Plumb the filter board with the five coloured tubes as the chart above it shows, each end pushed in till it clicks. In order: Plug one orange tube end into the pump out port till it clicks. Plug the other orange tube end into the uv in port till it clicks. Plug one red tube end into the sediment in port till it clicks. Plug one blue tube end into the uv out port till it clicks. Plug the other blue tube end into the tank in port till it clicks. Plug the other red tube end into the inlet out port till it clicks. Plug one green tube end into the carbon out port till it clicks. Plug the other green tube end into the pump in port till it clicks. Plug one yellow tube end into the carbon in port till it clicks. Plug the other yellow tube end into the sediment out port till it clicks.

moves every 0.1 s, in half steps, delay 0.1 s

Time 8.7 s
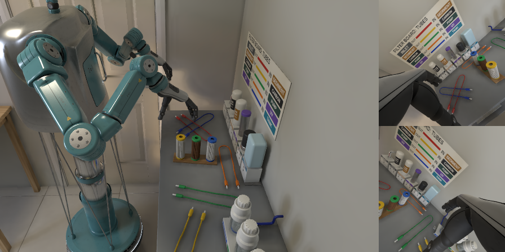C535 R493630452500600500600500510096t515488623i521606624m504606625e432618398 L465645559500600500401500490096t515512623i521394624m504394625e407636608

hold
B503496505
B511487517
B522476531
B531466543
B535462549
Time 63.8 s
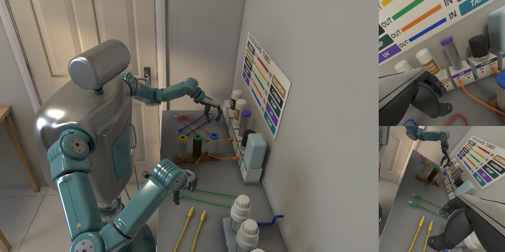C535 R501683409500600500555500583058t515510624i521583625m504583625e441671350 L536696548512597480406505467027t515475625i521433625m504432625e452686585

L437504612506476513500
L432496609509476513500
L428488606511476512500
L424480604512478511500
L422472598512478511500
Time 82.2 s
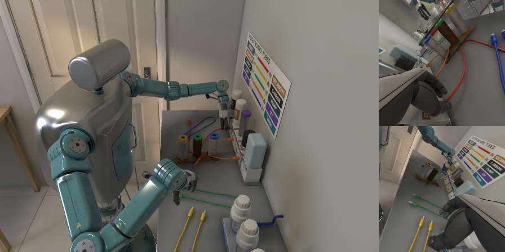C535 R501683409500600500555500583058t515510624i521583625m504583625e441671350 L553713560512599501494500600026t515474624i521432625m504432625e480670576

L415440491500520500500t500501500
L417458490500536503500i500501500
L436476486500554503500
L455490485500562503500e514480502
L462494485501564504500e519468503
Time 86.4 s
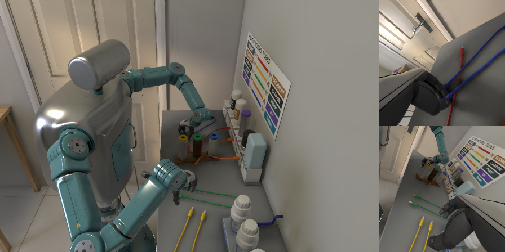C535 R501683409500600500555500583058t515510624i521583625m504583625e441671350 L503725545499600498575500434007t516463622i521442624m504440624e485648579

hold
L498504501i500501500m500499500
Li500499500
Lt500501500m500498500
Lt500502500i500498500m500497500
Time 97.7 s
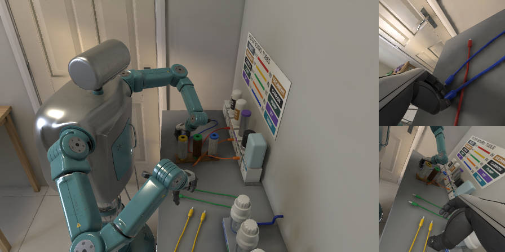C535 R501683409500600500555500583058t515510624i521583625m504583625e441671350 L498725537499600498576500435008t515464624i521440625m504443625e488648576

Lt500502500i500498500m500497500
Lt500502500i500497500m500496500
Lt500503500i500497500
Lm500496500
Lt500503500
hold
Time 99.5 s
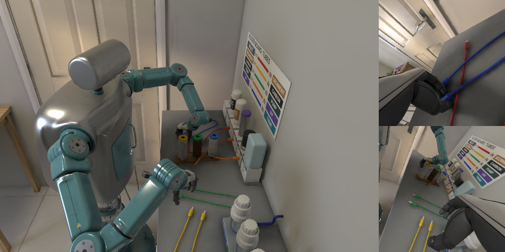C535 R501683409500600500555500583058t515510624i521583625m504583625e441671350 L501726540499600498576500435014t515467625i521438625m504439626e488648576

Li500504500m500500499
Lt500497499i499500500m500501500
Lt502482494i499508497m500506498
Lt504468486i499517492m501511496
Lt505460478i499525487m501515493
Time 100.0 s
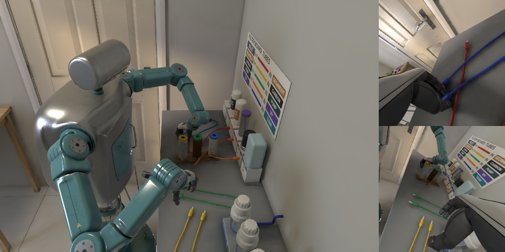C535 R501683409500600500555500583058t515510624i521583625m504583625e441671350 L501726540499600498576500435011t515466625i521440625m504439625e488648576

Lt505462479
Li499524488
Lt505463480
Li500525488
hold
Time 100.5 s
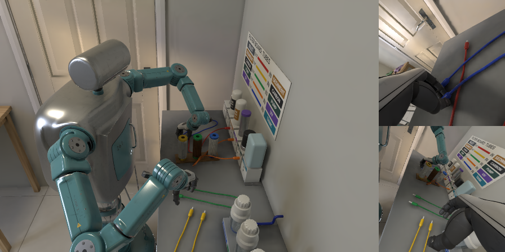C535 R501683409500600500555500583058t515510624i521583625m504583625e441671350 L500726540499600498576500435008t516463624i519440625m504440625e488648576

hold
L502480499500498500500
L503458500500496500500
L511434502500490500500
L522418504498482501500
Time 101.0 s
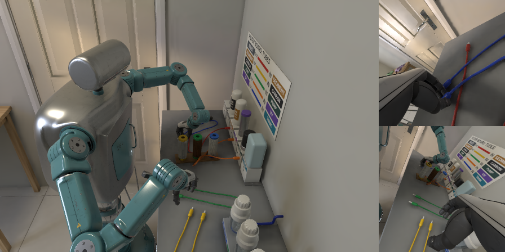C535 R501683409500600500555500583058t515510624i521583625m504583625e441671350 L501720540499600498578500437008t516463624i521441625m505440625e487645578

L541414506498464501500
L556422507498448501500
L563444507497440502500t503463480e505478494
L565464509497438502500e509484489
L563474510497438500500
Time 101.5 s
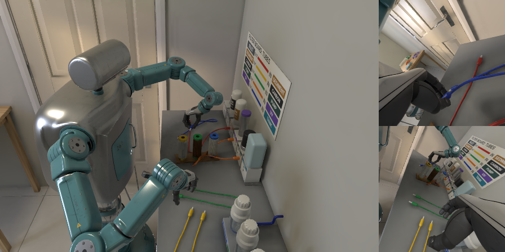C535 R501683409500600500555500583058t515510624i521583625m504583625e441671350 L513702541499600495596500472008t516464624i521441625m505440625e488638578

L562478508497438500500
L562480508497438500500
L563480510497438500500
L563478510499436498500
L562480508498436497500
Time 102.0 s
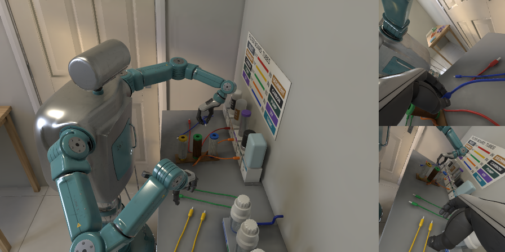C535 R501683409500600500555500583058t515510624i521583625m504583625e441671350 L528696543501600493597501523008t516463624i521441625m505440625e490638575

L558484503498438497500e506492488
L553492495498438497500
L544504479498438497500
L535518466499436498500
L528528456498436497500
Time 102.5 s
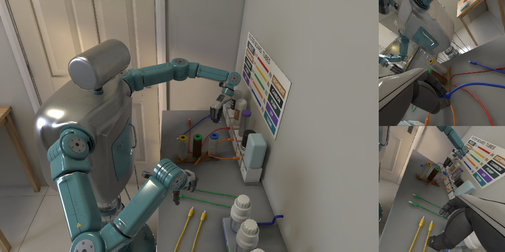C535 R501683409500600500555500583058t515510624i521583625m504583625e441671350 L544694541507600494565500576008t516464624i521441625m505440625e491639573

L524536451498438497500
L521538449499438496500e481506525
L521540449499438496500e483502521
L521548449499440496500
L520560455498448497500
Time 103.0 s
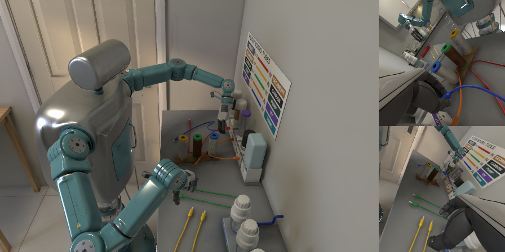C535 R501683409500600500555500583058t515510624i521583625m504583625e441671350 L550703529512599499514500599008t516464624i521441625m505440625e487642578

L517568471499468498500
L516566489500486497500
L519548499
L520524501t503464481m500514493
L516508501
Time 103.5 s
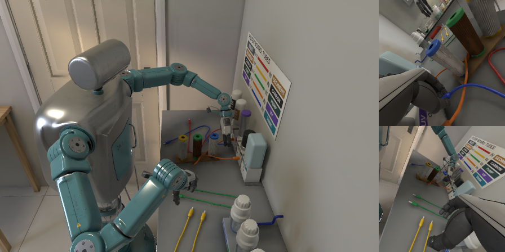C535 R501683409500600500555500583058t515510624i521583625m504583625e441671350 L555717524514599501493500600008t516463624i521441625m505440625e489647575

L507504500
hold
hold
L507500500
L514500502499500498500
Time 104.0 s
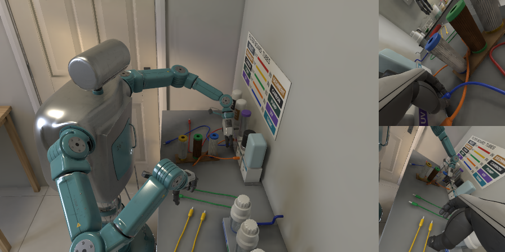C535 R501683409500600500555500583058t515510624i521583625m504583625e441671350 L557718524514599501494500600008t515464624i520441625m503440625e490649573

L516500501
L513500501
L511498502502500499500
L510498500500500497500
L510498500500500497500
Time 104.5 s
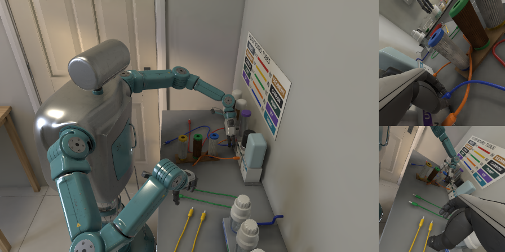C535 R501683409500600500555500583058t515510624i521583625m504583625e441671350 L560718524515599501494500600008t516464624i521441625m503440625e491649571

hold
Lt501464481
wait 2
L510498500
L510498500499498496500
L510498500
hold
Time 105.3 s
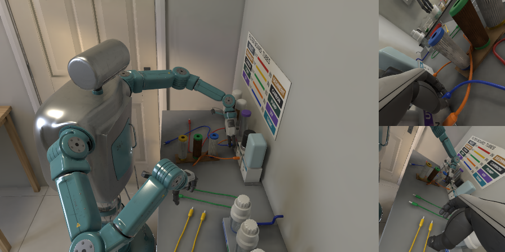C535 R501683409500600500555500583058t515510624i521583625m504583625e441671350 L560718524515599501494500600008t516464624i521441625m503441625e492650571

hold
L511496502
L510496500
L513496501500500497500m501515492
L516496501501500494500
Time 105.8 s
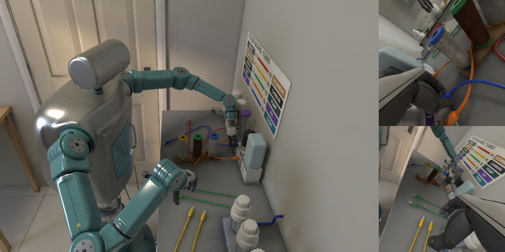C535 R501683409500600500555500583058t515510624i521583625m504583625e441671350 L561718524516599501494500600008t516464624i521441625m503441625e492650570

hold
hold
hold
Lt499464481m502513493
L508498501t498481493i500513495m501507497
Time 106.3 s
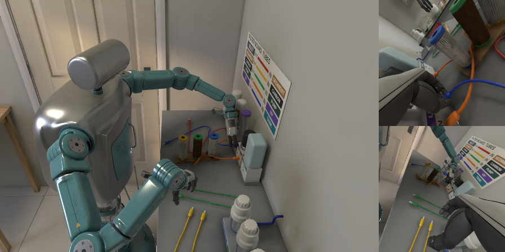C535 R500683409500600500555500583058t515510624i521583625m504583625e441671350 L562718524517598501494500600008t517464624i521441625m503442624e492650570

L504500502t499500500i500501500m499500500e502492503
L501500502500498500500t500501500i500499500m500499500
Lt500501500i499498500m500498500
L493502500t500501500i499498500m500498500
L482504498500500503500t500502499i500498500m500497500
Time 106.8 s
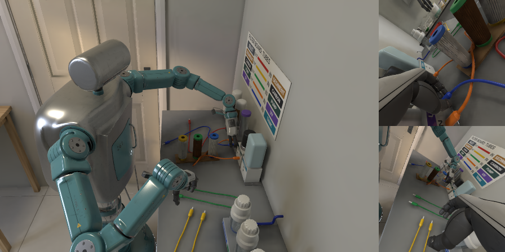C535 R501683409500600500555500583058t515510624i521583625m504583625e442671350 L562718524518598501494500600013t517467625i521438625m503440624e492649571

L473506497500500507500t499505499i500496500m500495500
L471506496499500508500t498506500i500497500m501496501
L476504497499500506500t498503500i500499500m501499501
L487502499m501500501
Lt500499500
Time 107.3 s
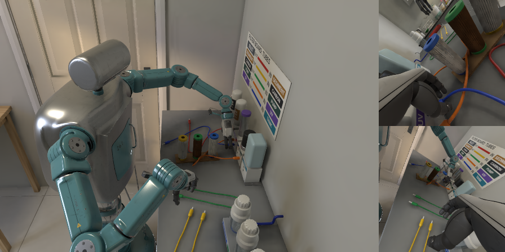C535 R501683409500600500555500583058t515510624i521583625m504583625e442671350 L555719524513599501494500600022t515472624i521435625m504435625e490648574

hold
Lt500496500i500504500m500505500
Lt500496500
Lt500496500i500505500m500506500
Lt500496500i500505500m500506500
Lt500496500i500505500m500506500
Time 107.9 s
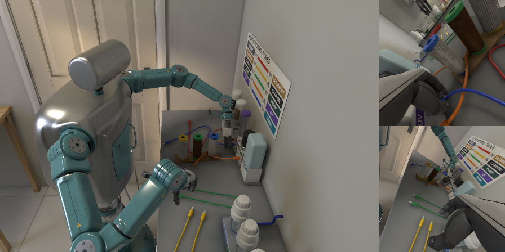C535 R501683409500600500555500583058t515510624i521583625m504583625e442671350 L556719524513599501494500600012t515467624i521440625m504441626e490648574

Lt500496500i500505500m500506500
Lt500496500i500505500m500500499
Lt500495500i500505500
Lt500494500i500505500
Lt500493499i500506499
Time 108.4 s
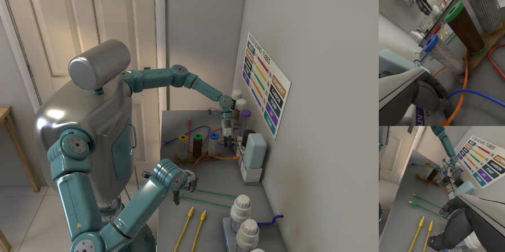C535 R501683409500600500555500583058t515510624i521583625m504583625e442671350 L555719524513599501494500600006t515465625i521447626m503442626e490648574

Lt500495499i500503499m501502499
Lt501485495i499509496m501506498
Lt501480493i499512495m501508497
hold
L502500499t501483494
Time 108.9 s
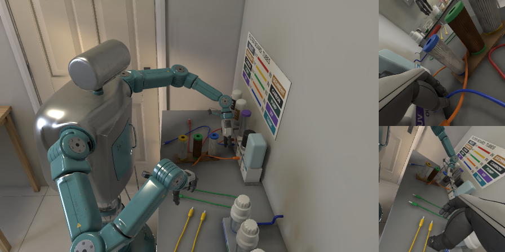C535 R501683409500600500555500583058t515510624i521583625m504583625e442671350 L556719523513599501494500600001t516462625i522449625m505443626e490648574

L506498501t501482493i498512495
L511494502t501481493m500507497
L514492502500500500500t502480492i498513495
L519492503t502477490i498515493m500509496
L524492503t502474489i497516493m500510496
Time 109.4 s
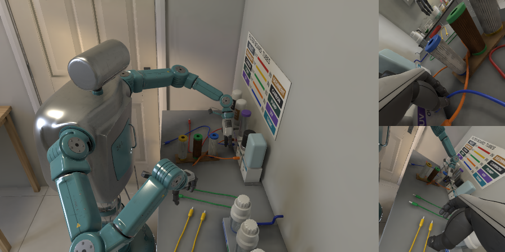C535 R500683409500600500555500583058t515510624i521583625m504583625e441671350 L556718524512599501494500600000t516462625i522450625m505443626e490648573

L525494504t502471487i498518491m500511495
L525494504t502469485i498520490m500512494
hold
hold
hold
L525492504
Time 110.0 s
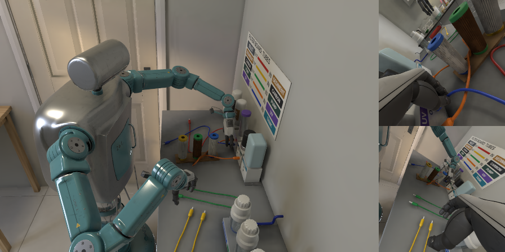C535 R500683409500600500555500583058t515510624i521583625m504583625e442671350 L557718524511599501495500600000t519460624i521449626m504443626e492649571

L528492505
L532492504
L533492506
L533494506
hold
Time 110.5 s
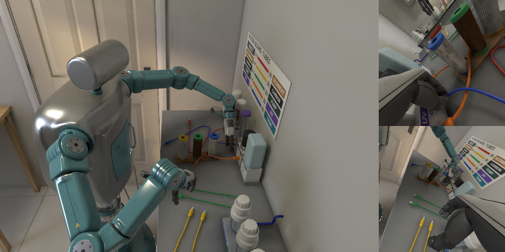C535 R500683409500600500555500583058t515510624i521583625m504583625e441671350 L557718524510600501495500600000t519460624i522449626m504443626e492649570

L532496504
hold
hold
hold
hold
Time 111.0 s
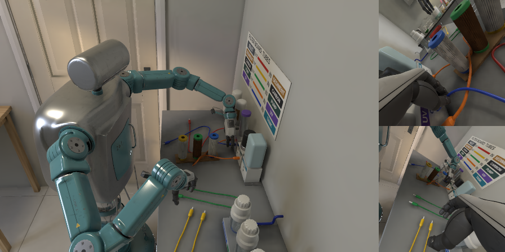C535 R500683409500600500555500583058t515510624i521583625m504583625e441671350 L559719523510599501495500600000t519460624i522449626m504444625e493650569

L526490506
hold
L512492504t500474488i497517492m501509496
L494496502t498491495i499503497m501500498
L486498500t496509499i499486500m500491499
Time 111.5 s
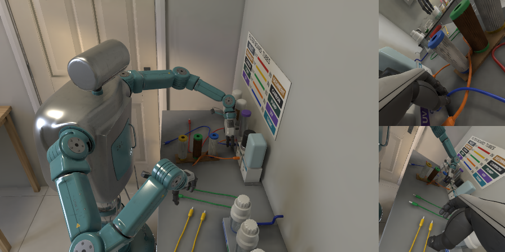C535 R501683409500600500555500583058t515510624i521583625m504583625e442671350 L558719524512599501494500600000t519460624i523449625m504442626e491649571

Lt496515500i500483500m500490500
L490476497t497516501i499483500m500491500e494482509
L489454498t499509501i499493500m500496501e493468515
L487424499t500502500m500499500e489458522
L483394500i500501500e482448527
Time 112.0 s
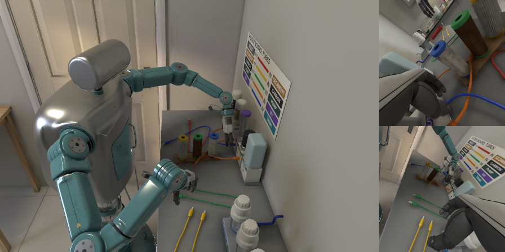C535 R501683409500600500555500583058t515510624i521583625m504583625e441671350 L555710523513599501494500600029t515475624i521431625m504432625e489643576

L478378500500508500500e478446525
L468380500500518500500e485454518
L455416505500534503500e489474512
L444466507501550504500e493492507
L438502509501560504500e495500503
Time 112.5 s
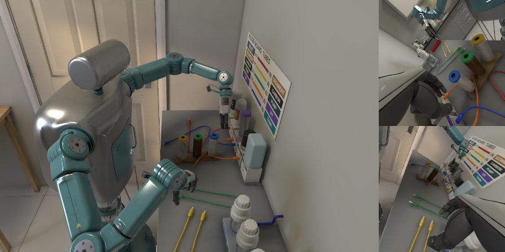C535 R501683409500600500555500583058t515510624i521583625m504583625e441671350 L546686524512599498516500599028t515474624i521432625m504432625e485634581

L437518508501562504500
L437522508500562503500
L437522508501562502500
L437522508502562503500
L437522508502562503500
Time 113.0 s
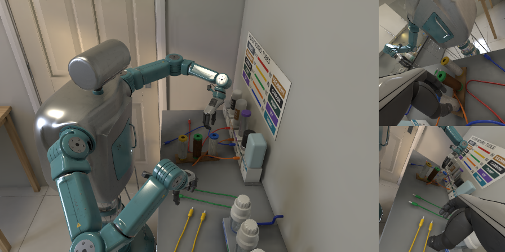C535 R501683409500600500555500583058t515510624i521583625m504583625e441671350 L531691526509599494562500579028t515474624i521432625m504432625e484636581

L437522508502562503500e502504499
L437522508502562503500e500502500
L439522506504560502500e500504500
L439520506503560500500e500504500
L437522508503562500500e500502500
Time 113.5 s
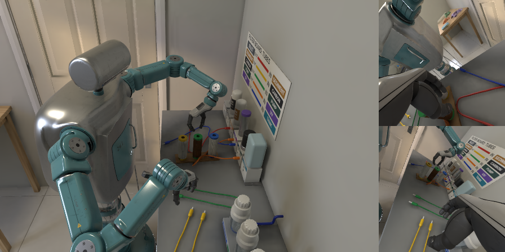C535 R501683409500600500555500583058t515510624i521583625m504583625e442671350 L514696528503600493594499534028t515474624i521432625m504432625e485638581

L437522508502562503500e502502496
L436520506502562503500
L436520506503560500500
L436522506503560500500
L439522506503562500500
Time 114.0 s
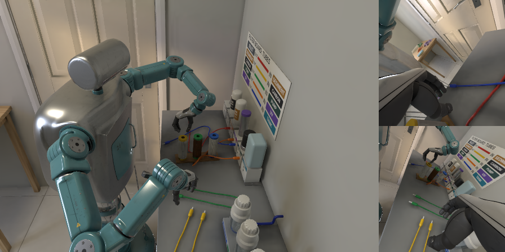C535 R501683409500600500555500583058t515510624i521583625m504583625e441671350 L497702530499600494598500479028t515474624i521432625m504432625e485639581

L439522506502562499500e505506494
L437522508502562499500e507502493
L439520506502558499500
L443518506502552499500
L455514505502542499500
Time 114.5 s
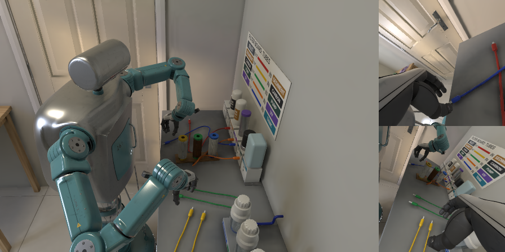C535 R501683409500600500555500583058t515510624i521583625m504583625e441671350 L481707532498600497572499431028t515474624i521432625m504432625e486640579

L466510504503532500500
L480506502501520502500
L491504501
L497502500500502500500
hold
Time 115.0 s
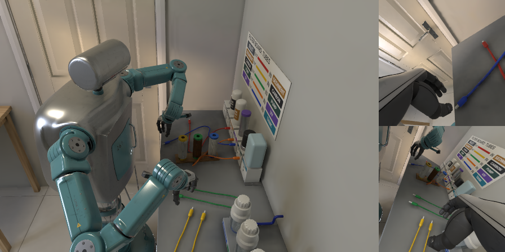C535 R501683409500600500555500583058t515510624i521583625m504583625e441671350 L474709533498600498556500417028t515474624i521432625m504432625e488643577

hold
L503504500
L510524508500494500500
L515548511500490500500
L514560512500490500500
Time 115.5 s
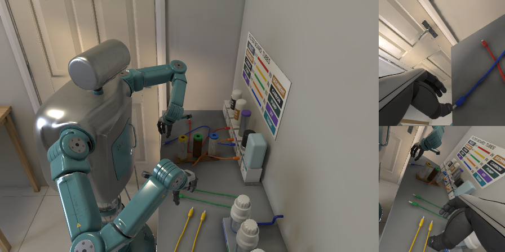C535 R501683409500600500555500583058t515510624i521583625m504583625e441671350 L476714534498600499559500419028t515474624i521432625m504432625e487645578

L511560509500492500500
L506550505
L504538502
L500520500
hold
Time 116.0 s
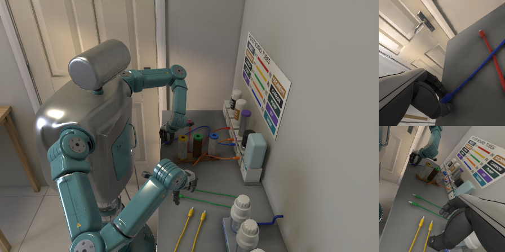C535 R501683409500600500555500583058t515510624i521583625m504583625e441671350 L478726535497600499562500421028t515474624i521432625m504432625e487650577

hold
Lt500498500i500502500m500503500
Lt500496500i500505500m500505500
Lm500505500
Lt500497500i500505500m500505500
Lt500497500i500505500m500505500
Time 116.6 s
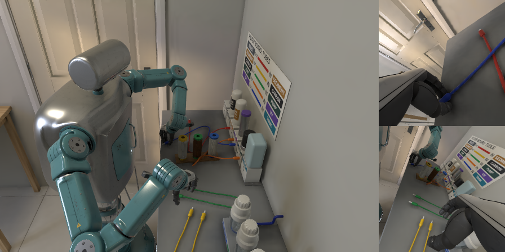C535 R501683409500600500555500583058t515510624i521583625m504583625e441671350 L478726535498600498562500421019t515471624i521437625m504437625e487650577

Lt500497500i500505500m500505500
Lt500497500i500505500m500505500
Lt500499500i500505500m500505500
Lt500494499i500504499m500502499
Lt502478492i499513494m500506496
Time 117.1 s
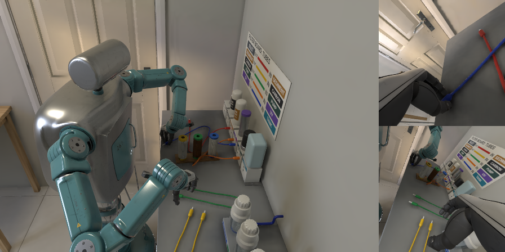C535 R501683409500600500555500583058t515510624i521583625m504583625e441671350 L478726535498600498562500421012t515469624i521442626m504443626e487650577

Lt504464483i498521489m501510494
Lt505462480i498523487m501512493
Lt505462481i497524488m501514493
Lt505463481
hold
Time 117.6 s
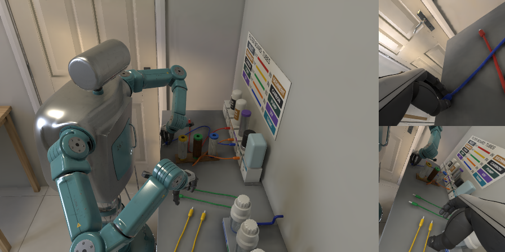C535 R501683409500600500555500583058t515510624i521583625m504583625e441671350 L478726535498600498562500421008t515466624i522444625m505443625e487650577

hold
L500482500e501486504
L503458500500496500500e499472508
L506432498500488500500
L514414495500478500500
